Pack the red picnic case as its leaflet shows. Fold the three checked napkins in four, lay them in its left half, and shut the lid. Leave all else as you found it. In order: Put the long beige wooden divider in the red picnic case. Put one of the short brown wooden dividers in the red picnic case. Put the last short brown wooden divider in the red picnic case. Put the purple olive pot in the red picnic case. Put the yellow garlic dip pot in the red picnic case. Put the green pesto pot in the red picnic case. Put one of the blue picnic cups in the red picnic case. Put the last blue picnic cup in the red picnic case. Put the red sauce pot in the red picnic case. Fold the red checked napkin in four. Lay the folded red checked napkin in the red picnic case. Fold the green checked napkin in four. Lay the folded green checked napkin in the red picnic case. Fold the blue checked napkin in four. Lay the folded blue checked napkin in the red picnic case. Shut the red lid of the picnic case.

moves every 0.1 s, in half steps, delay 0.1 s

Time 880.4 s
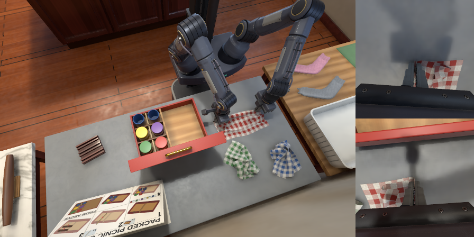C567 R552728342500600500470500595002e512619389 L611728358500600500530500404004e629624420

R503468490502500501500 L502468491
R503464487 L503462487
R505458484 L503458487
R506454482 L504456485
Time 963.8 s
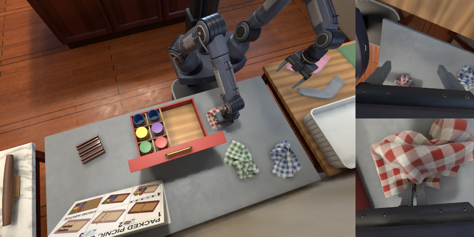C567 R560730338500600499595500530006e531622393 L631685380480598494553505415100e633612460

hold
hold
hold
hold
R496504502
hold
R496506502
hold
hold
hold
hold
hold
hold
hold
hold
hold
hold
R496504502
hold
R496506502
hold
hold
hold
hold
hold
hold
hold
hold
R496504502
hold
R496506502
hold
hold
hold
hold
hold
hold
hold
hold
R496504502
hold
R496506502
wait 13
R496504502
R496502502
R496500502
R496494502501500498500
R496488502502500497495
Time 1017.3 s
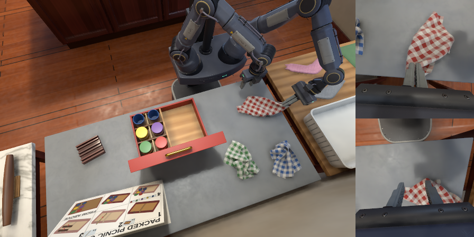C567 R593706383499600500595501531044e531612417 L637710356449584484470500595002e638624428

R520516510
R508506506
hold
L499498502
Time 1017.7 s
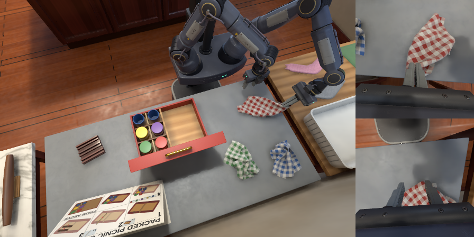C567 R595709385499600500595500530044e534613417 L637710356449584484470500595002e638624428

hold
R499500502500502500500
R503500500498504499500
R506502499498508499488
R512506497497516500500
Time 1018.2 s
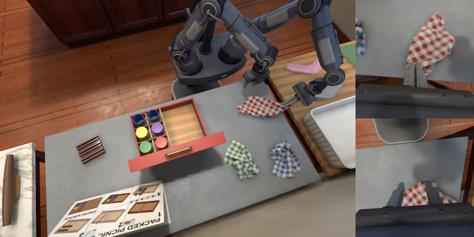C567 R596709385500600500596500527044e535613417 L637710356449584484470500595002e638624428

R520510498496524499500
R527514498494530501500
R528514497493534499500
R529516495493536499500
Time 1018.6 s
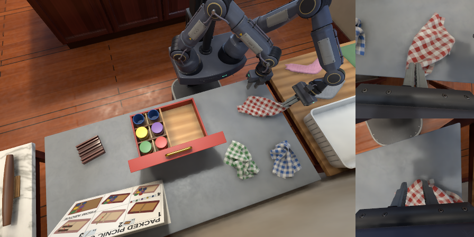C567 R602712384499600496600501506032e542616420 L637710356449584484470500595002e638624428

R529514495493534499500
R531516496494536501500
R530516498493536499500
R528516497493536499500
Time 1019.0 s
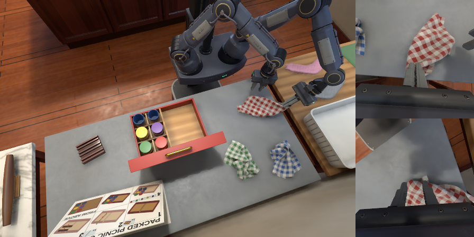C567 R609716383497600492598501479032e551621423 L637710356449584484470500595002e638624428

R528514497493534499500
R527518495494530501500
R521522496496524499500
R511524496496518499500
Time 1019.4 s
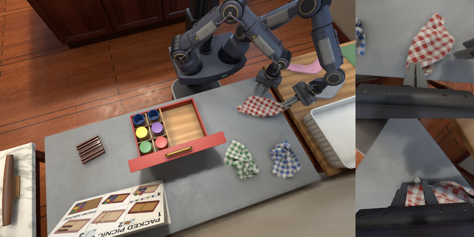C567 R615720381494599489590500457032e558626425 L637710356449584484470500595002e638624428

R504526495497510500500
R499526494500504500500
R497526495
R494522495
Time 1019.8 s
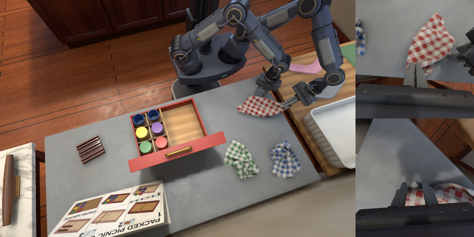C567 R615726380493599488588500453032e562629425 L637710356449584484470500595002e638624428

R494516495
R495510496
R497506498
hold
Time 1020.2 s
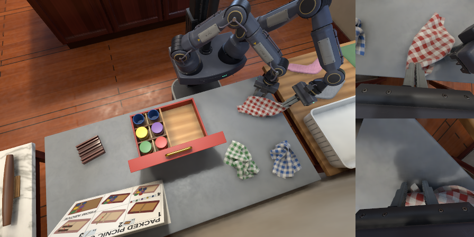C567 R615729379494599488588500453032e562630424 L637710356449584484470500595002e638624428

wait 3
R497500500
hold
hold
R499500502498500499495
R499502502
hold
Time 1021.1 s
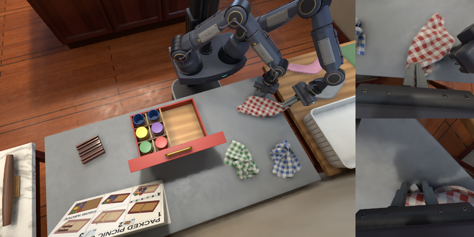C567 R615729379494599487588499453032e562630424 L637710356449584484470500595002e638624428

R497502500
hold
R497502500
R497502500500500500494
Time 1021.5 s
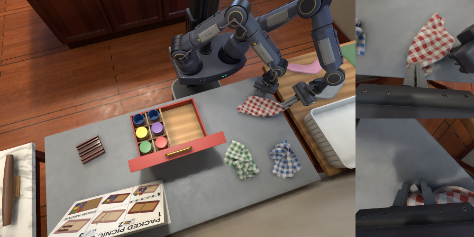C567 R615730379494599487588499453027e563630424 L637710356449584484470500595002e638624428

hold
R500502500
R500500500
R500500500500500500494
hold
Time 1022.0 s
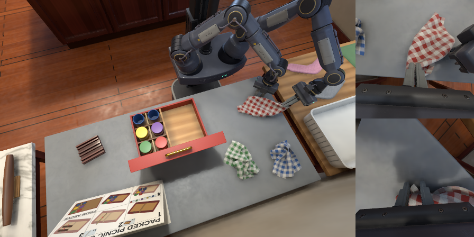C567 R615730379494599488588500453016e563631424 L637710356449584484470500595002e638624428

hold
hold
R499500502498500499495
hold
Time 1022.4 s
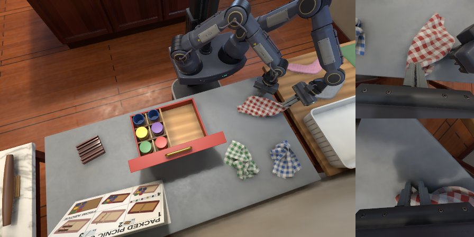C567 R615730379494599488588500453010e563631424 L637710356449584484470500595002e638624428

hold
R499502502
R499502502500500500497
hold
R499500502
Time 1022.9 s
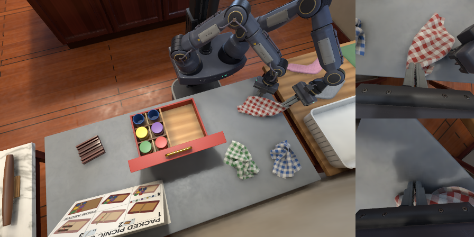C567 R615730379493599488588500453005e563631424 L637710356449584484470500595002e638624428

hold
R499500502500500500495
hold
hold
hold
R499502502
hold
R499500502
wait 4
R499502502
hold
hold
R499498502 L497496500500502497500
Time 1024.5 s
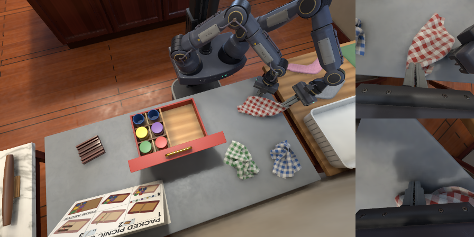C567 R615730379493599488588500453002e563631424 L637710356449584484470500595002e638624428

R498494503 L497492500498506496500
R498488506501498498500 L496486502495512493500
R497482508501496498500 L496480502493516492500
R495478509501496498500 L494476501493518489500
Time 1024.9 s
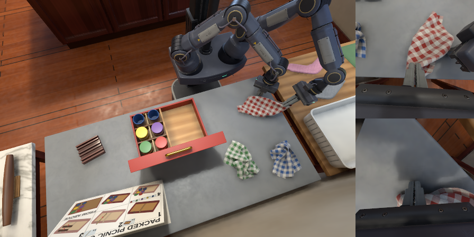C567 R615728380494599488589500454002e561629424 L637708356451586485478504597002e637623429

R495474509501496498500 L493474499491522488500
R492472507503494500500 L493472499490524487500
R489470504503490500500 L496470499491526485500
R481466498503486500500 L493468499493526487500
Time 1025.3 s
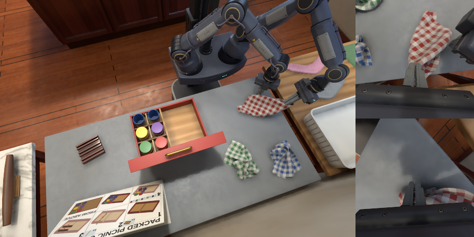C567 R614722381495599489591500459002e558626424 L636702355457590487496512599002e635621431

R475462493503482500500 L488466499491528488500
R471460488503480500500 L488466499491530488500
R470460487504476501500 L490466497494530488500
R467458484504474501500 L490464497494530488500
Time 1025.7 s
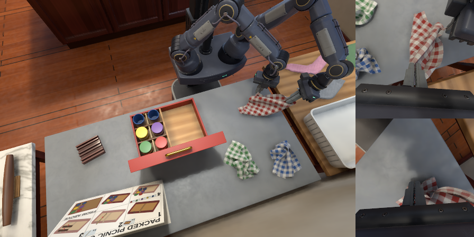C567 R608714379497600491596501473002e550621421 L634695355463593491519517597002e633619432

R464456484503474500500 L490464497493530489500
R464456484504474498500 L488462499493530489500
R466458486506476499500 L490464500494530488500
R467458484504476501500 L490464497494530488500
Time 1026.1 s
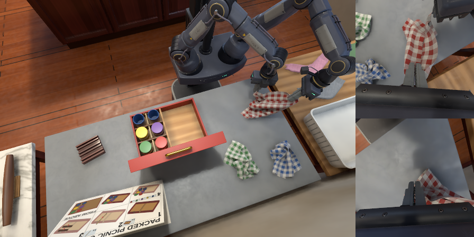C567 R601705375499600494600501492002e541616418 L632687354469595494541519589002e631618432

R467456484503474500500 L490464497493530489500
R467456484503474500500 L490464497493530489500
R464458484504474501500 L490464497494530488500
R464456484506474499500 L488464496494530488500
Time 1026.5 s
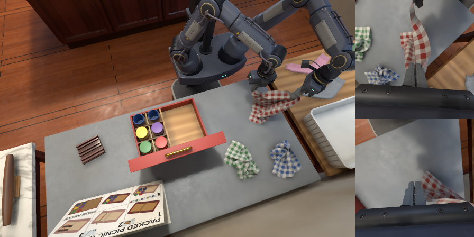C567 R594696371500600497599501512002e532613415 L631680353477597496562518576002e629617432

R467458484504476498500 L488466496493530489500
R469460481503476500500 L490468497493530489500
R469460478502476501500 L490470497495532491500
R473462473502476501500 L488472496496532492500
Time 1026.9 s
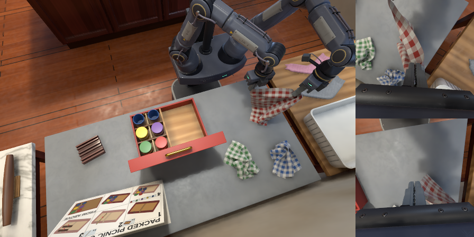C567 R587687367501600499596500529002e525611412 L629673352483598496579516559002e628617432

R475466470503476500500 L487476494498532493500
R476468466500478500500 L488478496498532493500
R477466464500478500500 L487478494498532493500
R479464466500476500500 L487478494499532494500
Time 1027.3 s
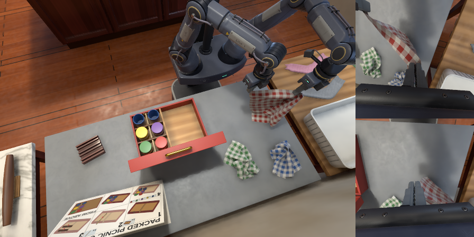C567 R583680359501600500589499545002e522612409 L626668350487599498591513538002e626618430

R478468463500478500500 L487478494499532494500
R478468463498478499500 L488478496498534496500
R479468466500478500500 L488480496498532496500
R479466466499478502500 L489480494499532494500
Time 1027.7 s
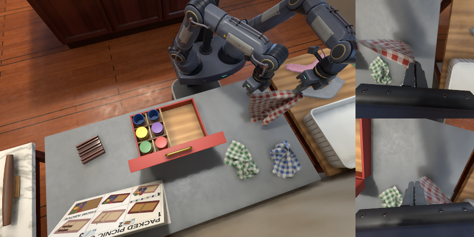C567 R579673351501600501580499560002e521613405 L624664349490599500598510515002e625619426

R477466464499476502500 L488478493499534494500
R477468464500478500500 L487478494499532494500
R477468464500478500500 L488478496498532493500
R477468464498478499500 L489480494498532493500
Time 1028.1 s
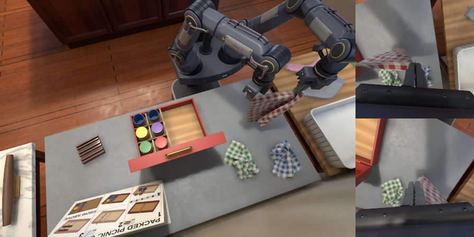C567 R574666343501600501569499572002e521615401 L622659347494600501599506491002e623620423

R477466464498476499500 L489478494499534494500
R477468464499478502500 L489480494499532494500
R477468464499478502500 L491480495499530494500
R479470468499480502500 L492482497499528494500
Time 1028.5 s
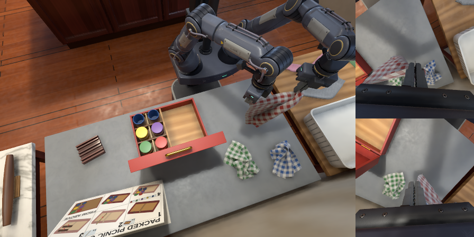C567 R570659335501600500555499583002e522617395 L619655345498600501594503467002e620621419

R481476475500484500500 L492484497498524496500
R488482483500488500500 L491488498498518496500
R493488489500492500500 L494492501500510497500
L497494500500506500500
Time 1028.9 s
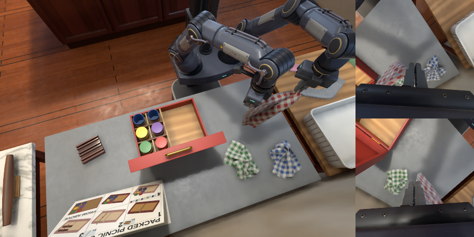C567 R567655330501600500547499588002e523620391 L618653345501600500589500454002e618622418

L499498502
hold
R499498502
hold
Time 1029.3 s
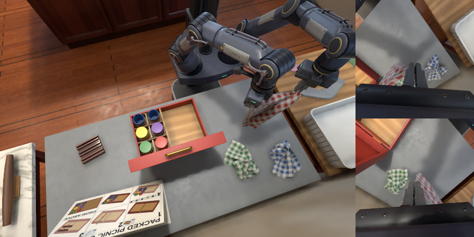C567 R567655330501600500547499588002e524620391 L618653344500600501588500453002e618622417

hold
hold
L500498503
hold
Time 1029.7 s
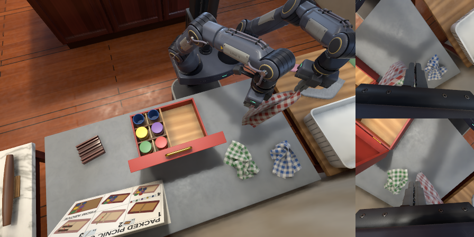C567 R567655330501600500547499588002e524620391 L618653344500600501588500453002e619622417

hold
L499500504
hold
hold
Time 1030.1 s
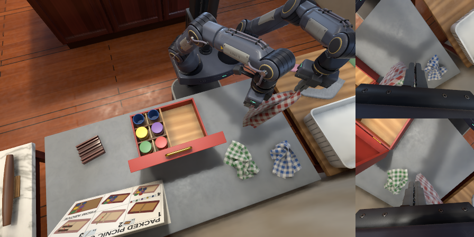C567 R567655330501600500547499588002e524620391 L618653345500600500588500453002e619622418

L499498502
hold
hold
hold
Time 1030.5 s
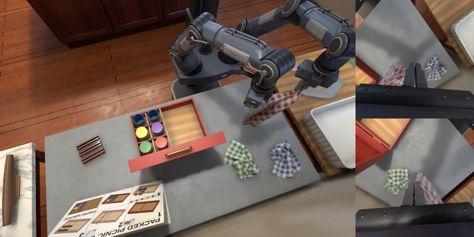C567 R567655330501600500547499588002e524620391 L618653345500600501588500453002e619622418

hold
hold
hold
R499498502 L500498503
R497496500 L503498505
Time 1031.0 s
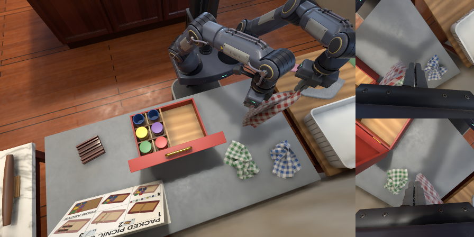C567 R567655330501600500547499588002e524620391 L618653345500600501588500453002e619622418

R493494499 L508500506
R491494498499498502500 L508500506
R490494497 L509498507
R490496497 L509498507498500499500
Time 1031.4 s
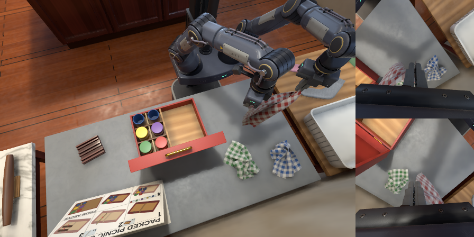C567 R566654329500600500546500589002e524621391 L619653345500600501588500453002e620621419

R491496498 L508500506
R493496499
L500498503
hold
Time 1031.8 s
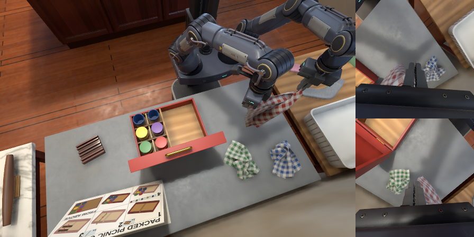C567 R565653329500600500546500589002e523621390 L621653346501600500588499453002e620621420

R499498502
hold
hold
hold
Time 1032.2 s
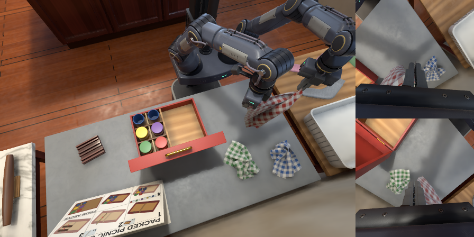C567 R565653329500600500546500589002e523621390 L621653346501600500588499453002e620621420

hold
hold
hold
hold
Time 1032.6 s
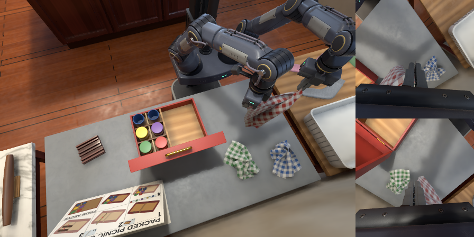C567 R565653329500600500546500589002e523621390 L621653346501600500588499453002e620621420

hold
hold
R498506503 L499506504
R496516505 L496516505
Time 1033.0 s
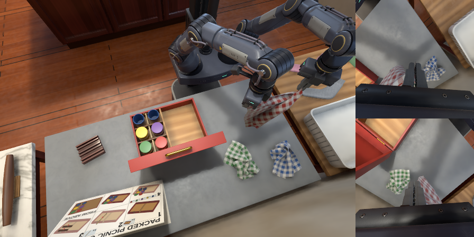C567 R565654329500600500546500589002e523621390 L621653346501600500588499453002e620621420

R495528506 L493530505
R491540508 L492542507499500502500
R487552513 L489552514
R485556522 L485556522
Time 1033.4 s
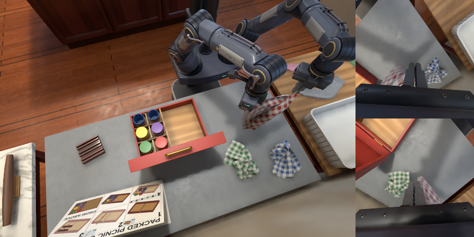C567 R563662330500600500546500589002e519618393 L619662348500600500588500453002e623619425

R482558532 L484558530
R482556539 L480556538
R480556545 L480556545
R477554548 L479554550
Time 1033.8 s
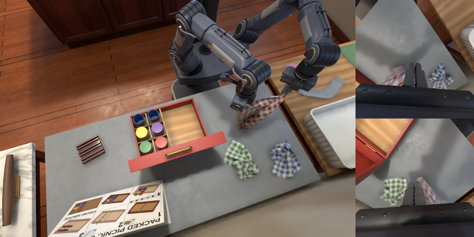C567 R559675338500600500546500589002e511613400 L615675355500600499588500453002e625615433

R476552550 L478552551
R478552551e477488530 L476552550
R478554551 L476554550
R479552550 L479552550
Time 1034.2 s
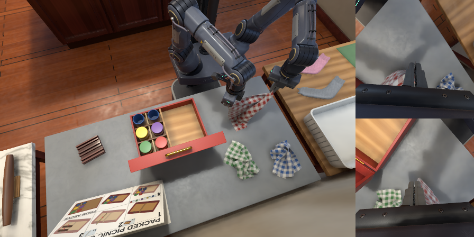C567 R555687348500600500546500589002e504610406 L610687365500600499588500453002e626613441

R478554551 L479554552
R480554551 L480554551
R482554552 L482554552
R482554552 L482556552
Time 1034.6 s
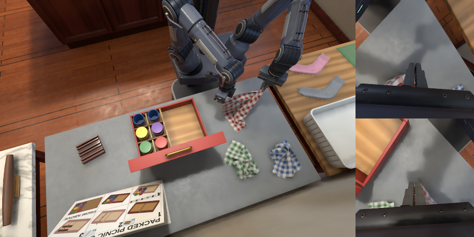C567 R550699359500600500546500589002e499609410 L606699376500600499588500453002e626612447

R483552550 L483552550
R482554552 L482554552
R483550550 L482550549
R483546548 L483548548
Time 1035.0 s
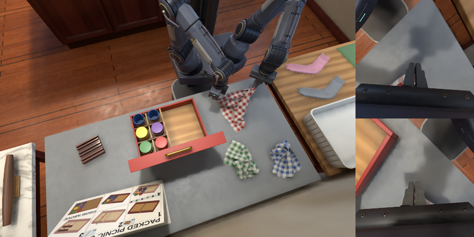C567 R547711369500600500546500589002e497609412 L602711387500600499588500453002e626611449

R485542544 L485544544
R488538541 L487538543
R489532537 L489530537
R489526530 L491524531
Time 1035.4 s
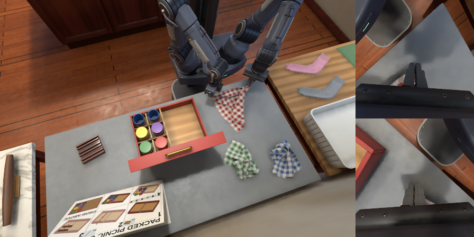C567 R544720378500600500546500589002e497609413 L599719395500600499589500453002e626611450

R493518522 L493518522
R496510515 L496512515
R497504508
hold
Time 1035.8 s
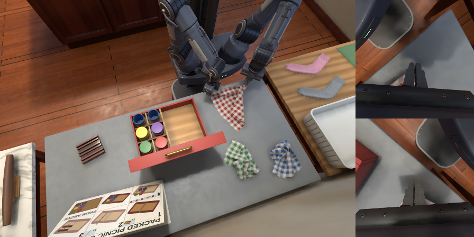C567 R543722381500600500546500589002e497609413 L599723399500600499588500453002e626611450

hold
hold
R500502503 L500502503
R499506504 L499506504
R498510503 L499510504
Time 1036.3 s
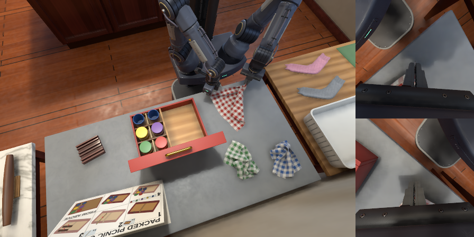C567 R543723381500600500546500589002e497609413 L599723399500600500588500453002e626611449

R495514503500502500500 L501514506502500501524
R496516505 L501516506
R496514505 L501514506
R498512503 L501512506
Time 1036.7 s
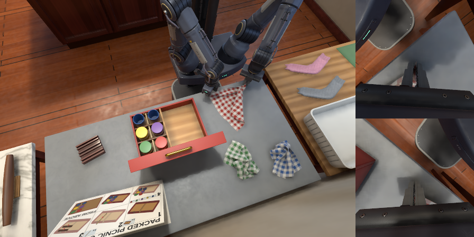C567 R542727382500600500547500588002e499609411 L599727400499600500588501453021e626611447

R498508503 L500508503
hold
hold
L500496503
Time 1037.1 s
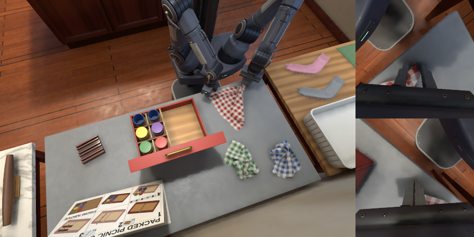C567 R542728382500600500547500588002e500609411 L599728400499600500588501453026e626612446

L502492507
L504488508500502500500
L505482509500506500500
L508472509500510500500
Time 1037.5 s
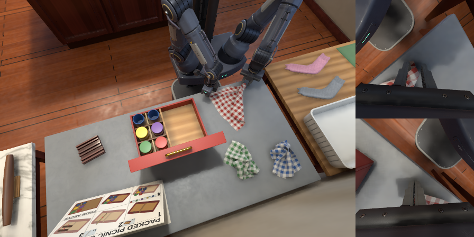C567 R542728382500600500547500588002e500609411 L600725401499600500588501452026e626611450

L511460506500512500540
L512448497500518500540
L514438488500524500540
L513430480500526500540
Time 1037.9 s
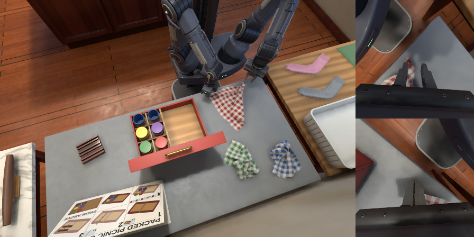C567 R542728382500600500547500588002e500609411 L603715400499600500580501441028e627610459

L514424473501530498540
L513426464501532498540
L512432456500532500540
L508438448500532500528
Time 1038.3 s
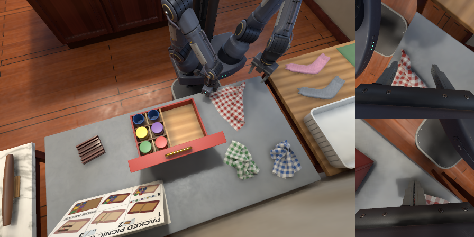C567 R542728382500600500547500588002e500609411 L606699393499600501565501424086e628610461

L507440439498534499500
L505444435498534499500
L505448435500532500500
L503454441500528500500
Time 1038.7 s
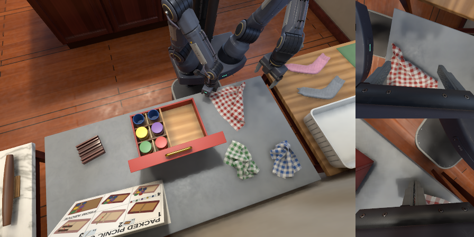C567 R542728382500600500547500588002e500609411 L607687379499600501543501410100e627611452

L503462454498524499500
L503472467498518499500
L502482478500510500500
L500492490500504500500
